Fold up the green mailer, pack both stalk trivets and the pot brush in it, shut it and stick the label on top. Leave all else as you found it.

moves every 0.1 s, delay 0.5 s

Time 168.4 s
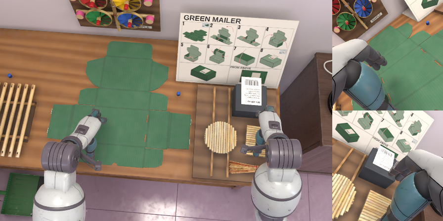C571 R575778326500600501519499598119t521486652i530630654m506630655e590815236 L435782321501600500481500402119t521513652i530370654m506370654e423779197

hold
Le504507504
Le511517510
L500500500e516524515
Le518525517
L500500500e519525518
Le520523520
L499500500e520523520
Le521521521
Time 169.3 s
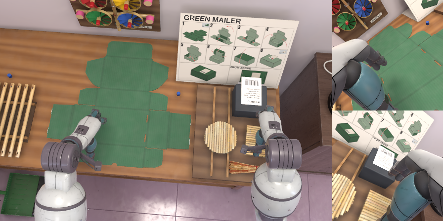C571 R575778326500600501519499598119t521486652i530630654m506630655e590815236 L435782321501600500481500402119t521514652i530370654m506370654e425782199

Le521520522
Le522519522
Le522518523
L500499500e522516524
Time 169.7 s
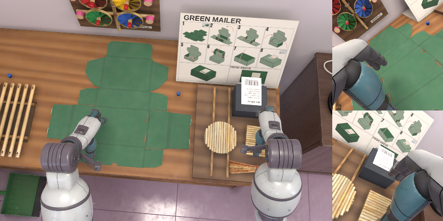C571 R575778326500600501519499598119t521486652i530630654m506630655e590815236 L435781321501600500480500402119t521514652i530370654m506370654e433793206

Le517511518
hold
hold
hold
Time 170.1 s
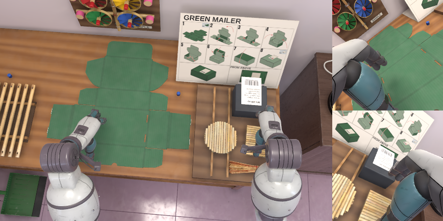C571 R575778326500600501519499598119t521486652i530630654m506630655e590815236 L435782321501600500480500402119t521514652i530370654m506370654e442801215

hold
L500500500
R500499500 L500499500e497497497
R500492500e487491495 L500492500e483483484
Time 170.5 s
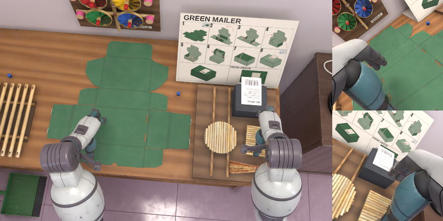C571 R575778326500600501519499598119t521486652i530630654m506630655e590815236 L435782321501600500480500402119t521514652i530370654m506370654e449806222

R500483500501500500500e484482494 L500484500501500500500e471466472
R499477500e491477494 L499479500e469456468
R500482499e499480495 L500483499e474457470
R501494500499500500500e500488494 Le477466474
R501503500 L501502500499500500500e485481482
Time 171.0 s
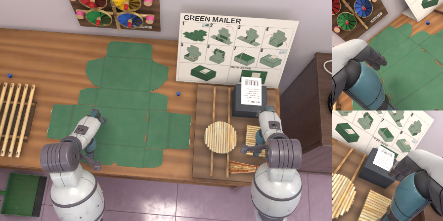C571 R575778326500600500519499598119t521486652i530630654m506630655e590815236 L435781321501600500480500402119t521514652i530370654m506370654e448806222

Le493493493
hold
hold
hold
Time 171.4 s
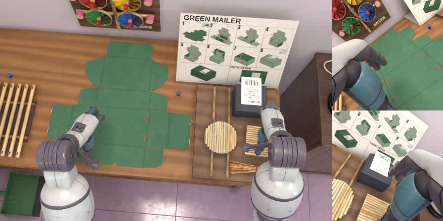C571 R575770326500600502519498598119t521486652i530630654m506630655e586807234 L435774321501600500480501402119t521514652i530370654m506370654e437789210

R500500500 B499501500
B497504501
B495508503
B492513505
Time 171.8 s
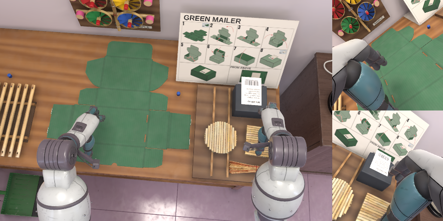C571 R575771326500600500519500598119t521486652i530630654m506630655e586806233 L435774321501600499480499402119t521514652i530370654m506370654e433784206

B489517506
B486521507
B483525508
B481528510
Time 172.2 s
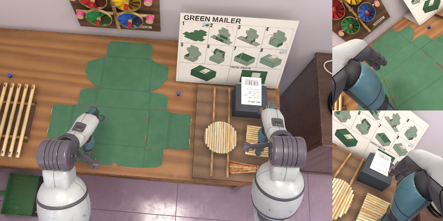C571 R575771326500600500519500598119t521486652i530630654m506630655e585806233 L435774320500600499480500402119t521514652i530370654m506370654e432784205

B480531511
B478533511
B477535512
B475537513
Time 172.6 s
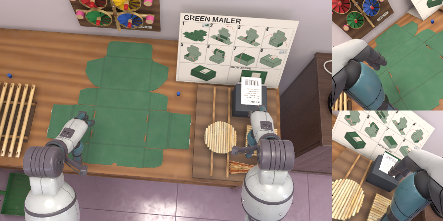C571 R565771323500600500517500599119t521486652i530630654m506630655e577806230 L425774315500600499482500402119t521514652i530370654m506370654e424784200

B474539513
B474540513
B474540514
B474539514
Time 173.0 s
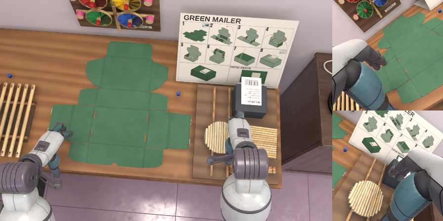C571 R547771317500600500514500599119t521486652i530630654m506630655e561806224 L407774305501600500485500401119t521514652i530370654m506370654e410784190

B474538513
B475537513
B476536512
B477535512
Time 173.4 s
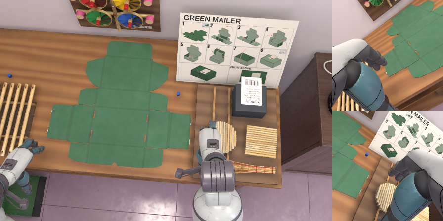C571 R524770308500600501511499599119t521486652i530630654m506630655e542806216 L384774291501600500489500401119t521514652i530370654m506370654e392784176

B479532511
B481529510
B483525509
B485522507
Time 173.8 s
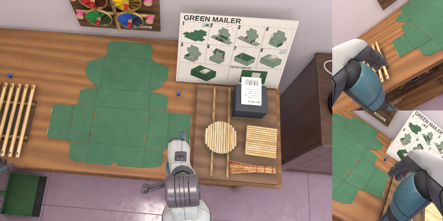C571 R501771299500600501507499600119t521486652i530630654m506630655e522806208 L362774276501600500493500400119t521514652i530370654m506370654e374784162

B488518506
B490515505
B493511504
B496506502
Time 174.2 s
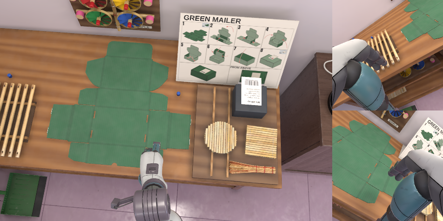C571 R481770290500600501503499600119t521486652i530630654m506630655e506806200 L344774263501600500496500400119t521514652i530370654m506370654e359785149

hold
hold
R508505512499500500500e518502514 L513504519499500500500
R514510522498501500500e536503528 L522508536498501500500
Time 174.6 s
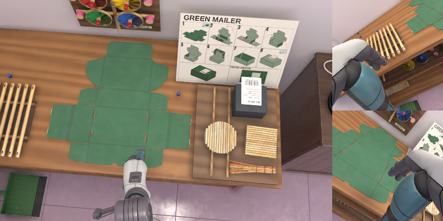C571 R470770285500600501502499600119t521486652i530630654m506630655e497806195 L333774254501600500498500400119t521514652i530370654m506370654e351785141

R518513530497501500500e545502534 L527510546497501501500
R518513531497501501500e546500533 L528510546
R518511528497501501500e546497531 L528510545498501500500
R518511526e546496528 L528510544498501500500
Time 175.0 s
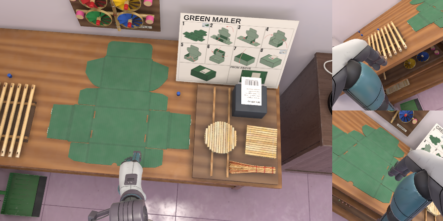C571 R469771284500600501501499600119t521486652i530630654m506630655e495806194 L332774253501600500498500400119t521514652i530370654m506370654e350785140

R518511527498500501500e546493527 L527509544498501500500
R518513529497501501500e545492526 L528511545e501495540
R518511529497501501500e544489525 L528510546499500500500e506498543
R517512528498501501500e544487523 L528510545498500500500e510500545
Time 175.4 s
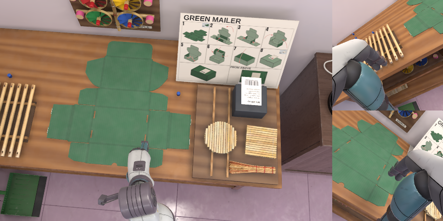C571 R475775294501600497502503600119t521486652i530630654m506630655e512807206 L342778270500600496497496400119t521514652i530370654m506370654e345780150

R517511528498501501500e544485522 L527509545498501500500
R518512528498501502500e543483521 L528510545499501500500
R518512528498500502500e541481520 L528511545499501500500
R518512528498500501500e540479519 L528510545499501501500
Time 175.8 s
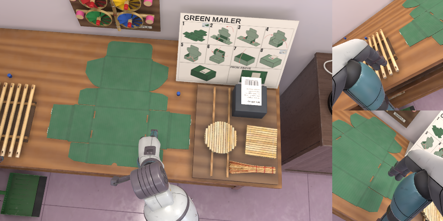C571 R482780305501600493503507600119t521486652i530630654m506630655e530804218 L353782288500600492496492400119t521514652i530370654m506370654e343776166

R517512528498501501500e538477519 L528510545498501501500
R517512528498501501500e536475518 L528510545
R517512528497501501500e533474517 L528511545498500500500
R518511528498501501500e524478514 L528510545498500500500
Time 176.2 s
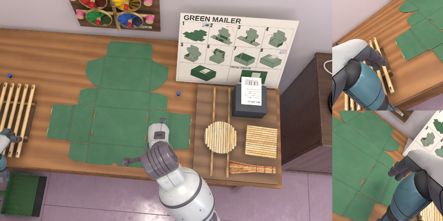C571 R488785317500599489505511599119t521486652i530630654m506630655e548798228 L364787306500599488495488401119t521514652i530370654m506370654e348775185

R518512528498501502500e512486509 L529510546498501500500
R517513528498501502500e504491507 L529510546499501501500
R517512528498501501500 L528510545499501501500
R516511526498501500500 L526510542499501501500
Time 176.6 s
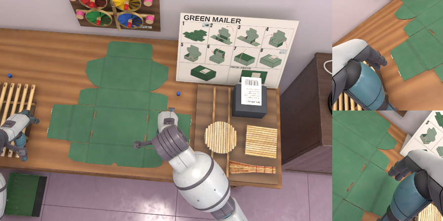C571 R495790328500599485505515599119t521486652i530630654m506630655e563788236 L375791325499599484494484401119t521514652i530370654m506370654e357776205

R510507516 L517506527
L507502510
L500499500501500500500
hold
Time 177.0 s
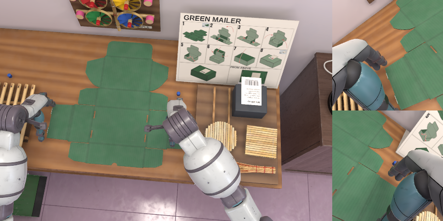C571 R503795340499598481507519598119t521486652i530630654m506630655e569781241 L387795344499598480493480402119t521514652i530370654m506370654e370773223

hold
hold
R500502502 L501502502
L500502501
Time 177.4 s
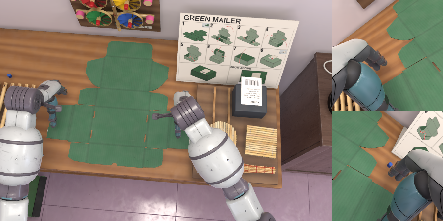C571 R507799347498598478507522597119t521486652i530630654m506630655e569778244 L394798355498598478493478403119t521514652i530370654m506370654e379770234

hold
hold
hold
hold
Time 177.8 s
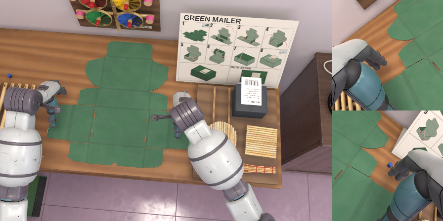C571 R507798346498598479507521597119t521486652i530630654m506630655e569779243 L394798355498598479493479403119t521514652i530370654m506370654e379770233

R498512503 L502513502
R497523505 L503526504
R496528505 L503532504
R497522504 L502526504
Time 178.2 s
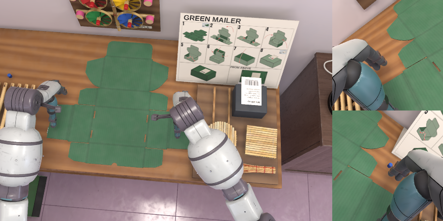C571 R507798347498598479507521598119t521486652i530630654m506630655e569778243 L394798355498598479493479402119t521514652i530370654m506370654e379770234

R498518501 L501520501
R500514500 L500516500
R501508499 L500508500
hold
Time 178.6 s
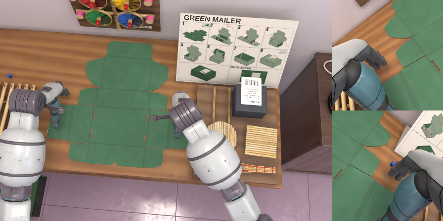C571 R506804348498598479507521597119t521486652i530630654m506630655e568780243 L395805356498598479493479403119t521514652i530370654m506370654e381772233

hold
R500505501 L500503500
R500505499 L500503498
R500504490 L499503490m500499500
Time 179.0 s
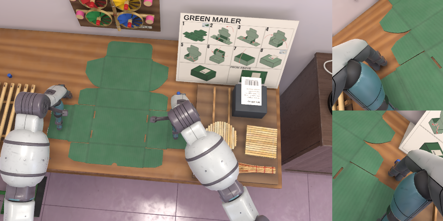C571 R505810349499598480507520598119t521486652i530630654m506630654e566782241 L395812357498598479493479402119t521514652i530370654m506370654e382774232

R499503481 L499503482
R498503474 L498503475
R497503472m500496502 L497503472m500503501
R497502468m500495502e511511486 L497503468m500504501
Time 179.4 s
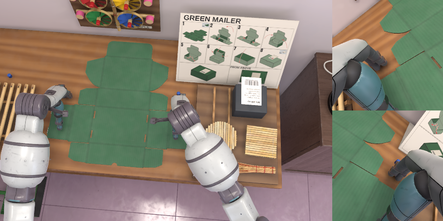C571 R505810349499598481507519598119t521486652i530630654m506630654e567782241 L395813357498598480493480402119t521514652i530370654m506370654e382775232

R497503463m500494502 L497503464
R497503459 L497503460m500505502
R497503458m500494501 L496503458m501505502
R497503458m500494501 L496503457
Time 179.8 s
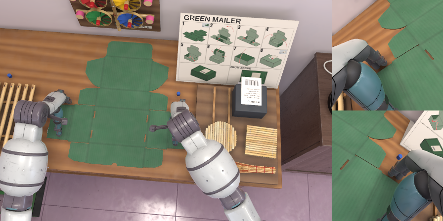C571 R505811341499598482507519598119t521486652i530630654m506634653e569786237 L395813349498598481493481402119t521514652i530370654m506367654e379778226

R496503458 L496503458
R497502458 L496504459m500504501
R497502460m500496501e509510483 L497504460
R497502466 L497504465
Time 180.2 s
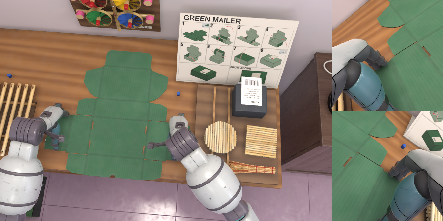C571 R504810326498598482507518598119t521486652i530630654m506632655e574791230 L394813335498598482493481402119t521514652i530370654m506368654e372783214

R497502474 L498503473
R498503485m500498500 L498503485m500504500
L499504494m500504500
Rm500499500
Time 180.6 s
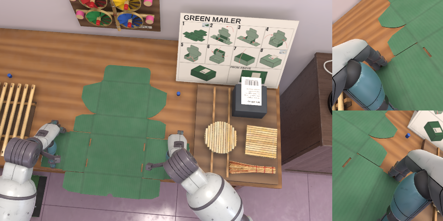C571 R503810309498598482508518598119t521486652i530630654m506629655e578798221 L392813318498598482493482402119t521514652i530370654m506369655e364786199

hold
R500501499t500502500i500498500m500497500 L500502500t500498501i500502501m500504501
R499493501498498500500t500505501i500495501m500495500 L500493504497499499500t500495501i500505501m500506500
R496485503499496500500t500508501i500493501m500491500 L501485509497498498500t500492501i500508501m500509500
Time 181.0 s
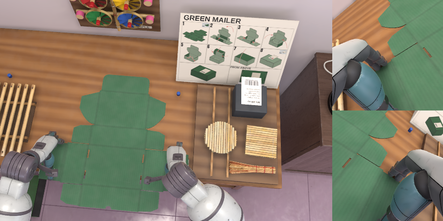C571 R502810300498598481508519598119t521486652i530630654m506629655e581800216 L392813309498598481493481402119t521514652i530370654m506370655e359787190

R488482502502491499500t500509501i500491501m500490500 L501481515495493494500t500490501i500509500m500510500
R480488497504485498500t500510500i500490500m500490500 L500486519493488490500t500489501i500510500m500510500
R474493493505479497500t500510500i500490500m500490500 L499490521491483487500t500491500i500510500m500511500
R471495492506477497500t500511500i500490500m500489500 L499492522490481486500i500510500m500511500
